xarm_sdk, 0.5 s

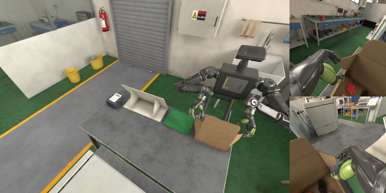R 528 -196 982, 55 46 -70, 64 -77 -1, 47, tips 15 16 125, 21 78 125, 4 78 125, -13 78 121, -28 80 109. L 521 93 980, 56 -43 -71, -61 -79 0, 47, tips 15 -16 124, 24 -78 125, 6 -77 125, -10 -40 66, -21 -39 60. Base. Camera 1277 -226 1825, -63 -37 -69, -48 88 -3
right.set_servo_cartesian([528.4, -195.8, 982.2, -179.3, -45.4, 39.1])
right.set_gripper_position(417)
right.move_thumb(14.9, 15.7, 124.8)
right.move_index(20.7, 77.7, 125.4)
right.move_middle(4.2, 77.9, 125.1)
right.move_ring(-12.5, 78.2, 121.4)
right.move_little(-27.9, 80.1, 108.8)
left.set_servo_cartesian([521.3, 93.0, 980.2, -179.9, -44.7, -37.6])
left.set_gripper_position(412)
left.move_thumb(15.3, -15.8, 124.5)
left.move_index(23.8, -77.9, 125.4)
left.move_middle(6.4, -76.7, 125.2)
left.move_ring(-9.8, -39.9, 65.7)
left.move_little(-21.0, -38.7, 59.8)
base.move(0.0, 0.0, 0.0)

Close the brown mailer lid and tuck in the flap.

right.set_servo_cartesian([587.4, -264.6, 984.1, -179.4, -45.1, 48.3])
right.set_gripper_position(415)
right.move_thumb(14.8, 15.9, 124.8)
right.move_index(20.6, 77.9, 125.4)
right.move_middle(4.3, 77.8, 125.1)
right.move_ring(-12.5, 78.1, 121.4)
right.move_little(-27.7, 79.7, 109.1)
left.set_servo_cartesian([577.9, 165.4, 982.7, -179.9, -44.5, -46.9])
left.set_gripper_position(414)
left.move_thumb(15.4, -15.5, 124.5)
left.move_index(23.8, -77.8, 125.4)
left.move_middle(6.4, -77.9, 125.3)
left.move_ring(-9.8, -40.0, 65.7)
left.move_little(-20.8, -38.6, 59.9)
